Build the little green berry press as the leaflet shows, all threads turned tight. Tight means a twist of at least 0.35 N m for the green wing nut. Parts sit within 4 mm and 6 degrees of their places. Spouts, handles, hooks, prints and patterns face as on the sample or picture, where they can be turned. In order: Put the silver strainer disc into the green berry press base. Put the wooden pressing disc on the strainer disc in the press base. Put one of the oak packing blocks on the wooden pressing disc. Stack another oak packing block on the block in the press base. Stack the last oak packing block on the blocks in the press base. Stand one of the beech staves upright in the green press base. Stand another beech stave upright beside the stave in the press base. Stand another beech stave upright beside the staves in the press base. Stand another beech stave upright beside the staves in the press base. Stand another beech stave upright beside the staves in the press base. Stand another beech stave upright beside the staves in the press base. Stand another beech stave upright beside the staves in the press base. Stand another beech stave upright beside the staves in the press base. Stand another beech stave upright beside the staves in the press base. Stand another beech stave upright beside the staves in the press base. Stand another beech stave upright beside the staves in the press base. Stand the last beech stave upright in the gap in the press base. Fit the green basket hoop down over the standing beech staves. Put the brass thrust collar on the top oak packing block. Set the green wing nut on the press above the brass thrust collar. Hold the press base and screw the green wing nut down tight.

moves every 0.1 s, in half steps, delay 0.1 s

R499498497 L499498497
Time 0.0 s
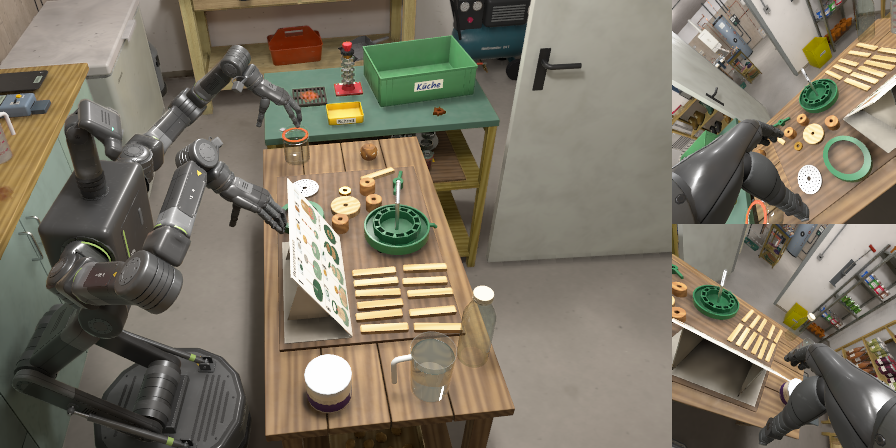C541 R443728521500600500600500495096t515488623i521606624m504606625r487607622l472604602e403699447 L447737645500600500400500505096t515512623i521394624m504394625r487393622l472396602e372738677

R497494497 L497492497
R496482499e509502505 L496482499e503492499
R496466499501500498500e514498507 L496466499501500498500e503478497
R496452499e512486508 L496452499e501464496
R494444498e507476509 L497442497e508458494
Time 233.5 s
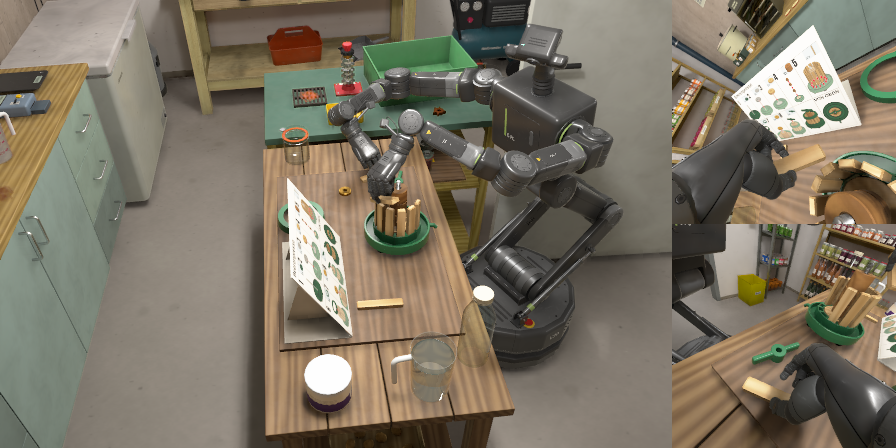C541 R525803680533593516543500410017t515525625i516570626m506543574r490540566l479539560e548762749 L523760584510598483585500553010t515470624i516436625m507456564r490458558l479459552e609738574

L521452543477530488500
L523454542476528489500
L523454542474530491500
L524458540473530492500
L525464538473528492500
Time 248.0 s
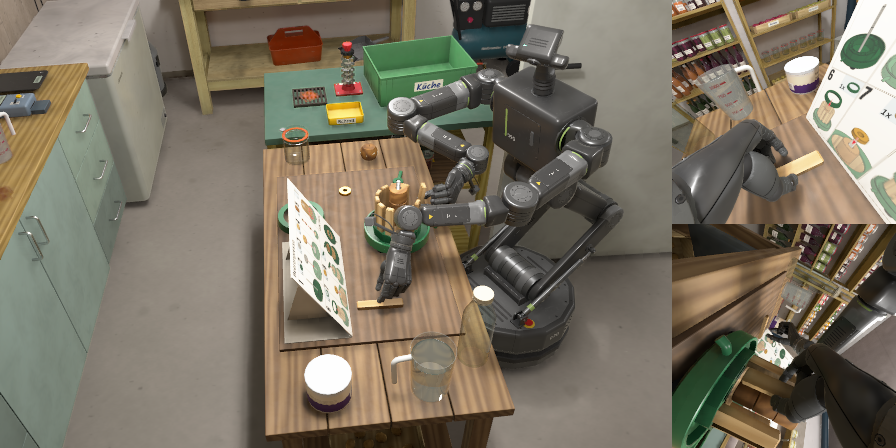C541 R554783602403525492508500400010t516528625i515562625m506545565r490542558l479541553e545758686 L517804531464593499497500600017t515476625i515431625m507457574r490460566l479461560e613759568

hold
hold
L501502503500498500500
R504502501 L501510503
R504506501 L502522501
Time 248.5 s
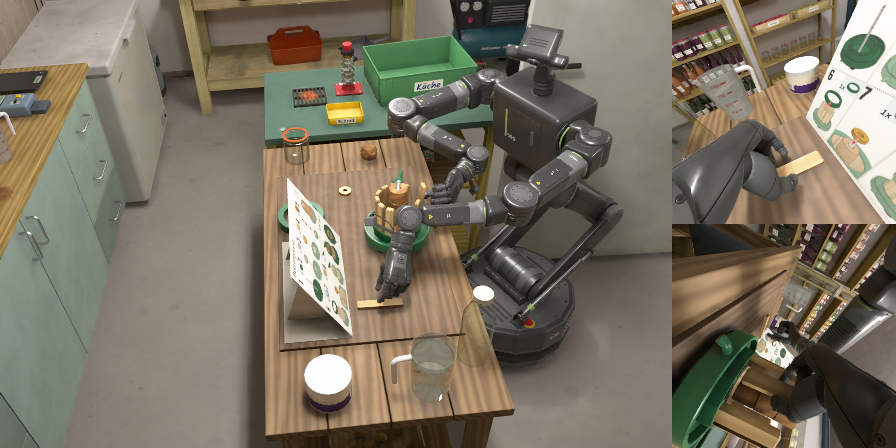C541 R554783603403525493507500400010t516528625i515562625m506545565r490542558l479541553e545758685 L517804531464593499496500600017t515476625i515431625m507457574r490460566l479461560e613759568

R504510501 L503530497498498499500
R502510501 L503532499
R502508501 L502528501500498500500
R501506503 L502518501
L501508503
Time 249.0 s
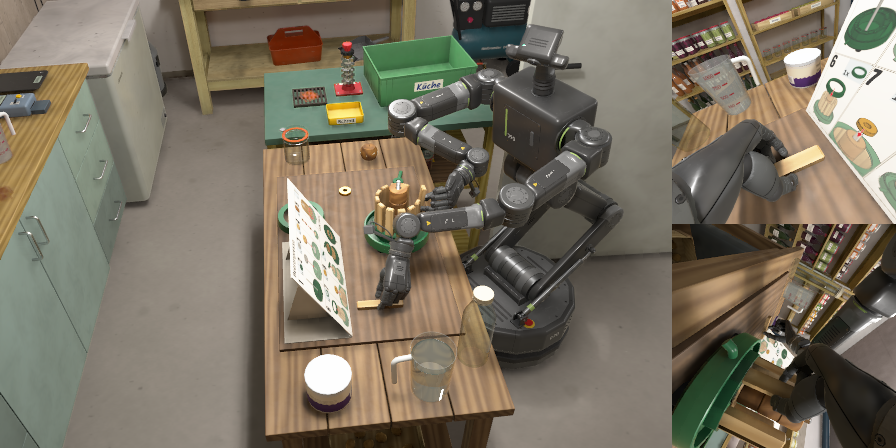C541 R554786602403525493507500400010t516528625i515562625m506545565r490542558l479541553e546760685 L517811530465594498495500600017t515476625i515431625m507457574r490460566l479461560e612762570

R501502503 L503502503
L503500503
hold
hold
Lt499500500
hold
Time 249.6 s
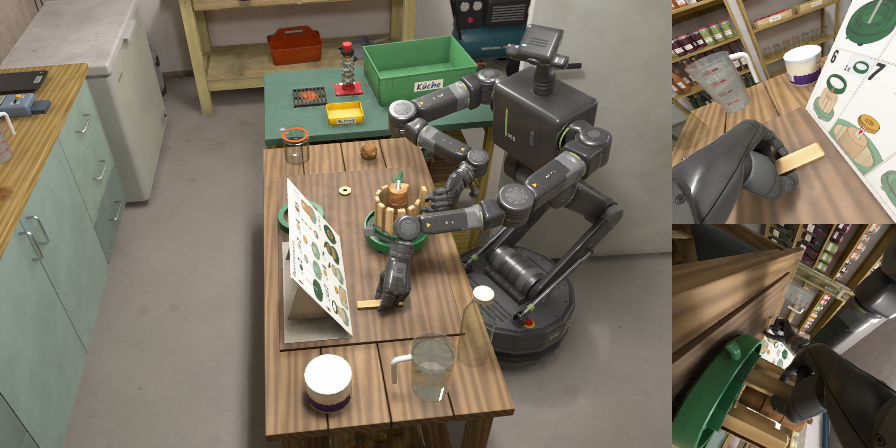C541 R554786603403525493507500400010t516528625i515562625m506545565r490542558l479541553e546760685 L517812530464593498495500600016t516475624i515431625m507457574r490460566l479461560e612763571

hold
R499500502501500498500 Lt499495500i499505500
R499502502499500496500 Li500505500
R497510501500500494500 Li500505500
R497514501500500494500 Lt500494500i501506500
R496518501501500492500 Lt500494500
R496518501501500492500 Lt500497499i500502499
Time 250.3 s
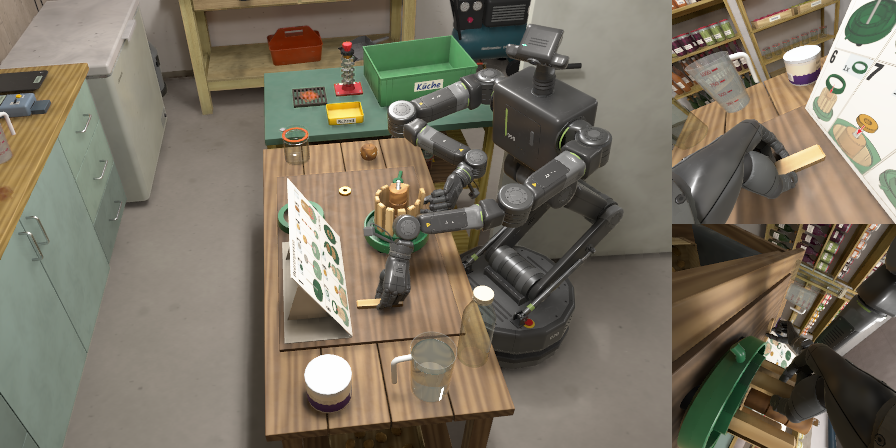C541 R554789603405529493507500400010t516528625i515563625m506545565r490542558l479541553e546761686 L517812531464593499495500600011t515473625i515436626m507456574r490460566l479461560e612763571

R497516501501500492500i501492498 Lt500492497i500506498m500500499r500500499l500500499
R499508502i501493498 Lt501486495i502511496m500500497r500500497l500500497
Lt501483495i502513496l501500497
R502498501 Li502513496m500500497r500500497
R502498501 Lm500500497r500500497l501499498
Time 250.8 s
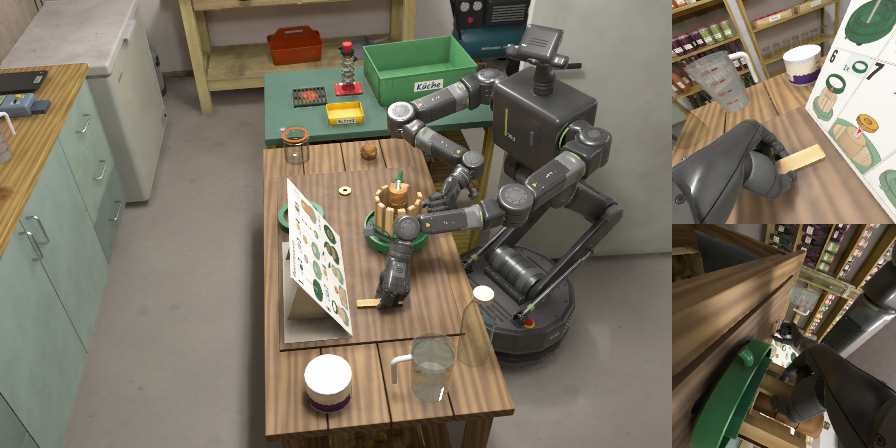C541 R553792602406533493508500400010t516528625i515563625m506545565r490542558l479541553e545763688 L517813530464593499495500600009t516471624i515438625m507456571r490460563l479461557e612763571

Lm500500497l500500498
Lm500500497r500500497l500500498
Lm500500497r500500497l500500498
hold
Lm500500497r499499498l500499498
hold
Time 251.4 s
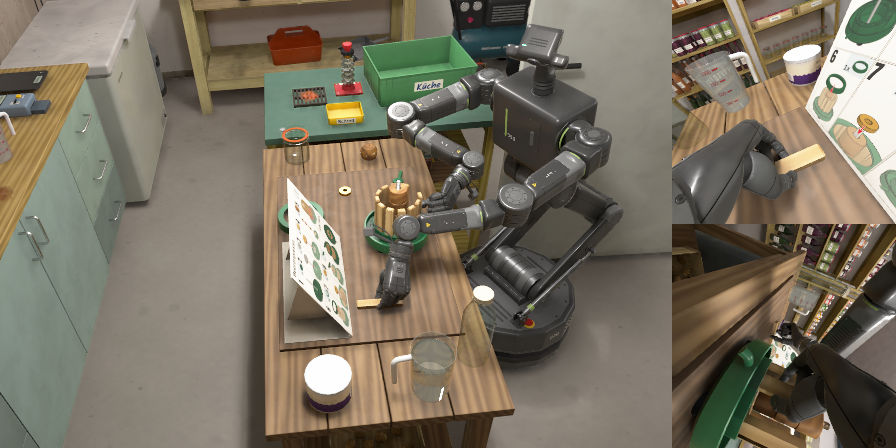C541 R553792602406533493508500400010t516528625i515563625m506545565r490542558l479541553e545763688 L517813530464593498495500600009t516471624i515438625m507456566r490460558l479460553e612763571

Rt500503499i500496499 L502494501
Rt499500500i500499500 L502488501t500485496i502513496m500499498r500499499l500499498
Rt500499500i500501500 L504474506498502499500t500487497i502511497
Rt500499500i500502500 L507456515499508496500t500492498i501507498r500499499
Rt500498500i500503500 L511444527499516491500t501494499i501506499r500498500
Rt500497500i500503500 L517438542499524485500i501506498m499500501r500499500l500500501e516468474
